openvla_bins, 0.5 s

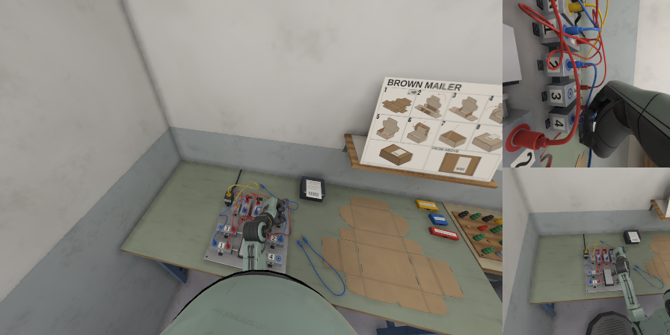R 148 217 836, 73 34 59, -16 -75 64, 0, tips 20 46 127, 25 64 129, 8 53 86, -13 49 76. Base. Head 7 46. Camera 835, 0 -70 -72

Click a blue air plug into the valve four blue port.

127 122 122 130 127 128 0 129 122 129 127 135 129 128 128 129 128 128 128 128 128 128 128 128
